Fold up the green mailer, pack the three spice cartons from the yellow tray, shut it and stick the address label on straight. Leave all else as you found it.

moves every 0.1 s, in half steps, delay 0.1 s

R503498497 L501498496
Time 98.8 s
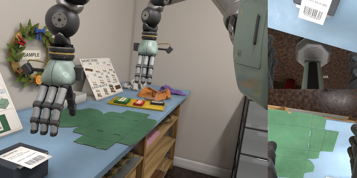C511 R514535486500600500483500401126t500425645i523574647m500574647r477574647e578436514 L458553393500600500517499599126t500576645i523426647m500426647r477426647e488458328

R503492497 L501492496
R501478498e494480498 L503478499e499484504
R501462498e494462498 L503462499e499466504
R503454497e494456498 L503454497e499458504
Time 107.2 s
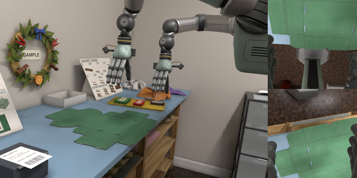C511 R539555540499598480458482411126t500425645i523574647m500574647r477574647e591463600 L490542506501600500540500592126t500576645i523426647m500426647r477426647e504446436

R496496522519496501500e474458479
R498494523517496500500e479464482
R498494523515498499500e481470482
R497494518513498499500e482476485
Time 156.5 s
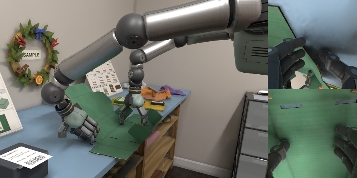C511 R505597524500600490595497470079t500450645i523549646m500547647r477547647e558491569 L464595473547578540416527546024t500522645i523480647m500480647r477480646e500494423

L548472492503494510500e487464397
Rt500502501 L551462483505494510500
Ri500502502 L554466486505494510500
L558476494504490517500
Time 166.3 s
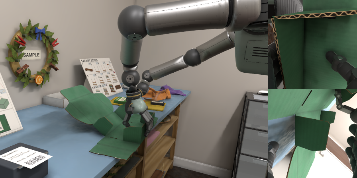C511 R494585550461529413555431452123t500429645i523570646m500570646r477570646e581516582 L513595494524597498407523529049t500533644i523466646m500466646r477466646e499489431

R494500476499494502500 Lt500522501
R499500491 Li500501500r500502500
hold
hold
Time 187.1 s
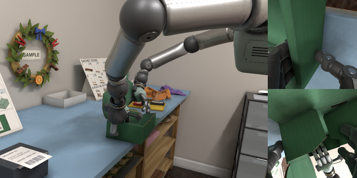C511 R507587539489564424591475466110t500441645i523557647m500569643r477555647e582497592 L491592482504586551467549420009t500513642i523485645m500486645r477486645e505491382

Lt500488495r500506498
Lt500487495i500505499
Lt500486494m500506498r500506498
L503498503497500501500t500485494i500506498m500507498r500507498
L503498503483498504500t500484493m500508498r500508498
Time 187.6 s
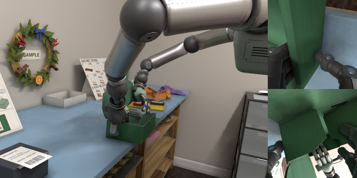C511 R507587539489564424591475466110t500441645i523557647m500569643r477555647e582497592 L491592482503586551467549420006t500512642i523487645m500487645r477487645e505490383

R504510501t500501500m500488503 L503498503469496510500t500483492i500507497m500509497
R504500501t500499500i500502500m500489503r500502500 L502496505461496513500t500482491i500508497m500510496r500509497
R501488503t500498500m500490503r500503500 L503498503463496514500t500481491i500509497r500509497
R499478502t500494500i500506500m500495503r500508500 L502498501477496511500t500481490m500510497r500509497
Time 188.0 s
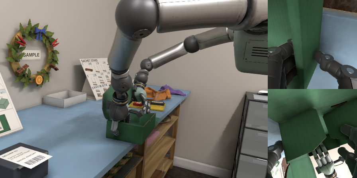C511 R507586539488564424591476465109t500441645i523557647m500567644r477556647e583497593 L491592483497595531466528410004t500511643i523488644m500489645r477489645e500487396

R499472502t500491500i500509500m500501502r500510500 L501498498490498505500t500480489i500509497m500510497r500509497
R504472518i500508500m500505501r500509500 Lt500481490i500508497m500509497
R507476539 Lt500486493i500505499m500506498r500506498
R513480552m500501500
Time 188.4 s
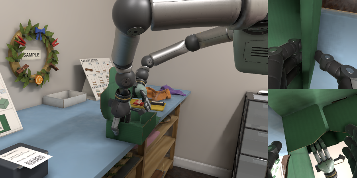C511 R507582541487565425591477465115t500433645i523565647m500566646r477565647e585494594 L491592483494597524467521408004t500511643i523489644m500489645r477489645e499487399

R516482553 L500498500
R520480550 L494498504500506500500t500485493
R527478542500502500500 L486498508500514500500
R558478515500512500500e578504536 L484498509500516500500
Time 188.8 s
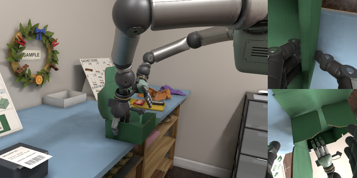C511 R510577552487565425591478465118t500431645i523567647m500567647r477567647e588490597 L490592483494597524465521409004t500511643i523489645m500489645r477489645e499487399

R585472483502522501500t500502500i500498500m500498500r500499500e629510548 L483498511500516500500
R581468449515520501500t500503501i500499500m500499500 L485498511499516502500t500483492i500507497m500507498r500506498
R558466419527514502500t500508502i500497501m500497501r500497501 L485498511499516502500t500481490i500509496m500509497r500507498
R534470397535508503500t500503500i500498500m500497500r500498500 L481500510500516500500t500479488i500511495m500510496r500508497e497494525
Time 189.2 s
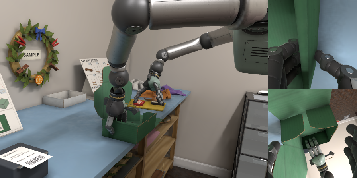C511 R526571548476570433585482451115t500433645i523566647m500566647r477567647e613489607 L486592486497597524453520414004t500511644i523488645m500489645r477490645e498486403

R520472388540504502500t500503500i500496500m500495500r500496500 L478502509501516498500t500478488i500512495m500511496r500509497e497494526
R513474385542502496500t500501499 L479500509500516500500e497496525
R504482393541502492500t500502500i500496500m500496500r500497500 L486500510500514500500e498498523
R488490400539500487500i500496500m500496500r500497500 L493500506502510501500
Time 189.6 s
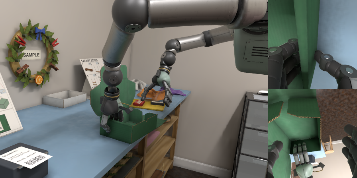C511 R530566526475587457584497445106t500437645i523561647m500561647r477562647e597486603 L482592489500597525443520420004t500511643i523488645m500489645r477490645e498484408

R476498404537498480500t500502500i500496500m500496500r500496500
R470500408536500477500t500503500i500496500m500496500
R469502405534500477500i500496500m500496500r500496500
R465502399526500482500t500503500r500496500e380464353
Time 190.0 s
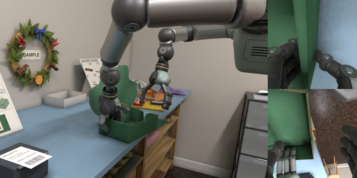C511 R525566506489598483584500445099t500439645i523557647m500556647r477559647e561481576 L481592489501597525441521422004t500510643i523488645m500489645r477490645e498484408

R459500399t500503500e414448370
R454498406t500503500r500497500e443452391 L503498499
R453500420i500498500m500498500r500499500e461478411 Lt500480489m500510497
R464502442t500509500i500495500m500495500r500496500e475498435 Lt500485493i500509497m500507498r500506498
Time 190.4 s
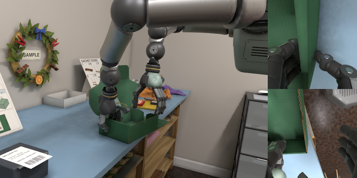C511 R515567485494599492583500445094t500442645i523555647m500554647r477555647e548472551 L481592489501597525441521422004t500510643i523488645m500489645r477489646e498484408

R485500473t500501500i500499500m500501500r500499500e490504471
Rt500504500i500498500m500499500r500498500e496506494 Lt500484492i500509496
Rt500498500i500502500m500503500r500501500 Lt500484492i500509496
Lr500506498
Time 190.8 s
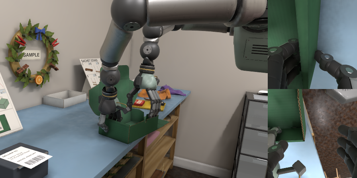C511 R512567479494599491584500445089t500446646i523552647m500553647r477553647e546472547 L481592489501597526441521422004t500511644i523488645m500489646r477489646e498483408

R500508494500500500500 L503500499503500497500t500485493i500508497
R492522482 L503500499508500495500t500489495i500506498m500504499r500503499
R486532475 L501500498512500492500t500490496
R486534475 L501502496514500490500t500489495
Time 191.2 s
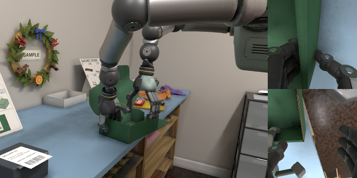C511 R510570477494599491584500445091t500445646i523554647m500554647r477554647e545475543 L481592489503596529441526423005t500511644i523488645m500489646r477489646e498484405

R490530481 L501500498512500492500i500507497m500505498r500505499
R495526490 Lt500488495m500506498
R500522496 Lt500489495r500506498
R502520501 Lt500491496i500506497m500505498
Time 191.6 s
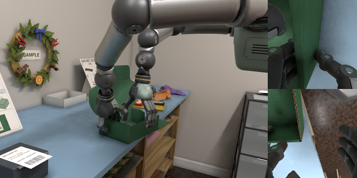C511 R508577473495599492584500445091t500445646i523554647m500554647r477554647e545479539 L481592489508593536443534425005t500511644i523488645m500488646r477487647e499486402

R503520503 Lt500490495i500507497m500506498
R505524504 Lt500492496i500506497m500505498r500505498
R504532506t500499500 Lt500493497i500505498m500504499r500504499
R504538506 Li500506497
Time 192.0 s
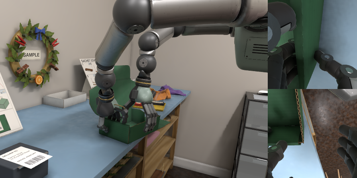C511 R508579473491599492583503445092t500444645i523554647m500554647r477554647e545480538 L481592489507593536443533425005t500511643i523488645m500488646r477488647e499486403

R505544508t500499500 Lt500491496m500505498r500505498
R505550510 Lt500490496i500507497m500506498r500506498
R503550510
Rt500501503
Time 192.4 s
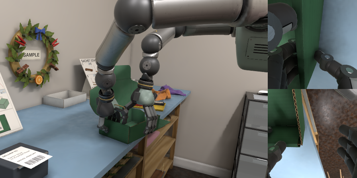C511 R508581473487599494583508445093t500443643i523554647m500554647r477554647e545481538 L481592489507593536443533425005t500511643i523488645m500488647r477488647e499486403

hold
Rt500503504
Rt500503504
R503532514t500503504 Lt500484492i500510495m500509496r500509496
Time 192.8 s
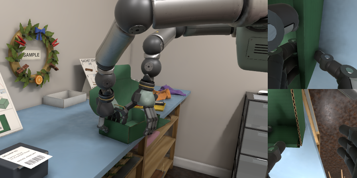C511 R508581473484599495583510445094t500442643i523554647m500554647r477554647e545481537 L481592489507593536443533425005t500511644i523488645m500488647r477488647e499486403

R505512515t500503504 Lt500479489i500513494m500512495r500512495
R505490515t500504504 Lt500489495i500507497m500506497r500506497
R505472515 Lt500501500i500500501m500500501r500500501
R516462519 Lt500502501i500499500m500499500r500499500
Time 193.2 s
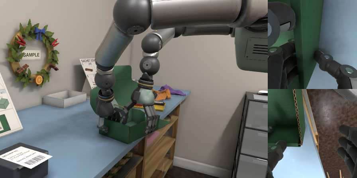C511 R508580474489599494584506445092t500444646i523554647m500554647r477554647e545480539 L481593489508593536443534425004t500510643i523488645m500488647r477488647e499486403

R532460529t500500499 Lt500502501
R539470538t500498498 L504486500
R537476539e514480548 L504466500t500501500
R533482544497500503500t500500498i500498500m500498500r500498500 L503448503496498505500t500503500i500498500m500498500r500498500
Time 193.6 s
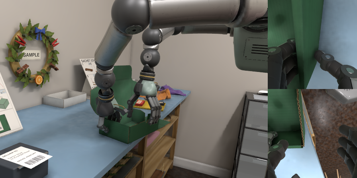C511 R514572481494599491584501445091t500445646i523554647m500554647r477554647e547475550 L481591489508593535443533425008t500512644i523486645m500486647r477486647e499484401

R535488556495502509500t500503499r500499500 L505444504486496510500t500508500i500492500m500492499r500492499
R539492568493502514500t500501499i500499500m500499500 L510444508480494514500t500504500i500496500m500496499r500495499
R543496580489502517500t500503500i500497500m500496500r500497500 L511442511477494515500t500506501i500494501m500495500r500494500e493452548
R543498580487502519500t500503500i500496500m500495500r500496500 L521456518478494513500t500503500i500497501m500498500r500499500
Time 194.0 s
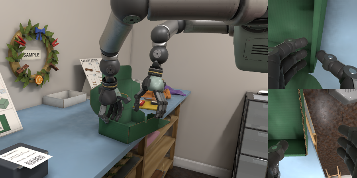C511 R521570493486598487583505444088t500447645i523552647m500553647r477553647e557475570 L482579489500597526443521420018t500518644i523481645m500482646r477481646e497475406

R541500579488502521500i500496500 L535476532478496507500t500506500i500494501m500495500r500496500
R542502577488504521500t500503500i500495500m500495500r500496500 L548494542480498503500t500505500m500497500r500498500
R539498579489504519500i500495500m500495500r500496500 L549494546480498503500t500507500i500493500m500494500r500494500
R542504576487504519500t500505500i500495500m500495500r500496500 L545502538484498503500t500504500i500496500m500498500r500498500
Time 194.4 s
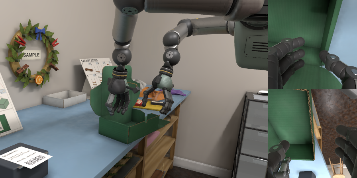C511 R529570511471593478580512441080t500449645i523548647m500547647r477549647e579478593 L489574496495599510445505417027t500523644i523476646m500478646r477478647e497472424

R547510569485504522500t500503500i500495500m500495500r500496500 L535510526490500503500t500506500i500494500m500495500r500495500
R550516561485506524500t500506500i500495500m500495500r500496500 L529518515t500503500i500497500m500497500r500497500
R549522557482508525500t500508500i500495500m500495500r500496500 L524522511t500506500i500494500m500494500r500494500
R550528555481510527500t500510500i500495500m500495500r500495500 L519532507t500503500i500497500m500497500r500497500
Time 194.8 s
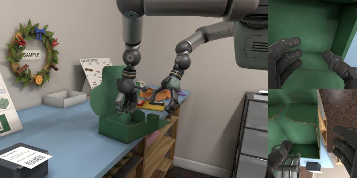C511 R539572526455584470575517437070t500453645i523542647m500542647r477544647e614485607 L496577502493600503445499416037t500528645i523471646m500473646r477473647e499475433

R550530555479510526500i500495500m500495500r500495500 L513544505t500506500i500494500m500495500r500495500e506524519
R551532553479510528500t500504500i500495500m500495500r500495500 L510556502t500508500i500493500m500493500r500493500
R551532553481510529500t500505500i500495500m500495500r500495500 L504570500t500508500i500493500m500492500r500492500
R549530552481510529500t500505500i500495500m500495500r500495500 L501570498
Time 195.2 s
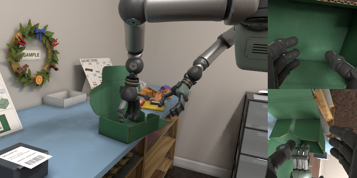C511 R548578536440571463568521429058t500461645i523537647m500537647r477540647e638487608 L499586504493600503445499416047t500533645i523465647m500468646r477468647e499479436

R549532552481510529500t500505500i500495500m500495500r500495500 L500558496i500499500
R539524538485508522500t500505500i500496500r500495500 L501534498
R519512518i500498500m500499500r500498500 L501514498500500500500
R504502501t500508498i500496499m500496499r500496499
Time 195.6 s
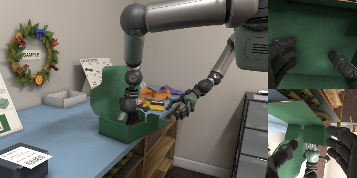C511 R558584548425552459559523422048t500466645i523532647m500532647r477534647e650488607 L499597504494600504445500416057t500538645i523463645m500463646r477463647e501487438

Rt500501500i500499500m500499500r500497500 Li500499502
R497498497
Rr500499500 Li500498503
hold
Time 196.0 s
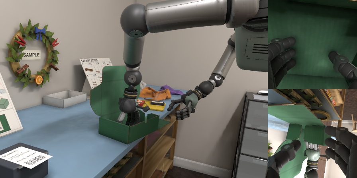C511 R558585548425551459558523422044t500469645i523530647m500530647r477530647e650488606 L499597504495600504445501417058t500538645i523463645m500463646r477463647e501487437

R499496497t500499500 Lm500499500
L500512494
Li500497503
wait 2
R517532496491516514500t500501500i500499500m500499500r500499500e472544496 L500514494i500496503
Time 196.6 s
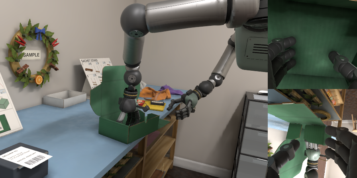C511 R558584548425551459558523422045t500468645i523530647m500530647r477530647e650488606 L499597504496600505445501416059t500539645i523463646m500462646r477463647e501487437

R535566492483532528500 L500518494
R546580492482538532500t500502500
R547580490482538532500t500501500
R530570488486528525500t500502500i500499500m500499500r500499500 Li500495502
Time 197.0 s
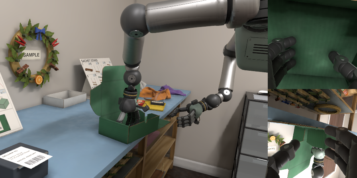C511 R565597548410532471536522409043t500469645i523530647m500530647r477530647e642514599 L499597504496600505445502417059t500539645i523464646m500462646r477463647e501487437

R509560488t500506498i500496499m500497499r500497499e502584443
R479536494t500501500i500498500m500498500r500498500 Li500494502
R462512494
R451496494
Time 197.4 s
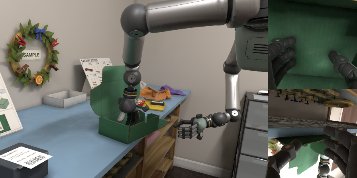C511 R564607546405523478527520406038t500472644i523527646m500528646r477528646e640525591 L499597504496600505445502417059t500539645i523463646m500462646r477463647e501487437

R452492493 Li500494503
R466494494
R486498497
R498498499
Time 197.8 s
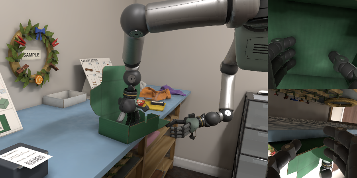C511 R556607545405523478526520406039t500470645i523528647m500528647r477528646e638525591 L499597504496600505445502417059t500539645i523463646m500462646r477463647e501487437

Li500493503
hold
hold
R501500498
hold
R501500498 Li500492503
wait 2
R500476500
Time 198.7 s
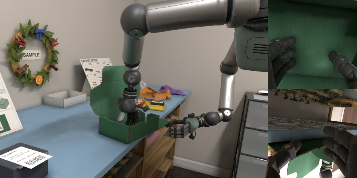C511 R556607545405523478526520406039t500470645i523528647m500528647r477528646e638525591 L499597504496600505445502417059t500539645i523463646m500462646r477463647e501487437

R502452501501498498500
R500442500502494494500 Li500492503
R497444497505490493500
R494442493505488493500 Li500491503
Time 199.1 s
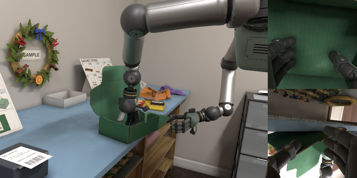C511 R556597545407526476529521407039t500470645i523528647m500528647r477528646e640514598 L499597504496600505445502417059t500539645i523463646m500462646r477463647e501487437

R492444488503488493500
R489446483503488493500
R486448480503488493500
R483450477505488493500e502456518
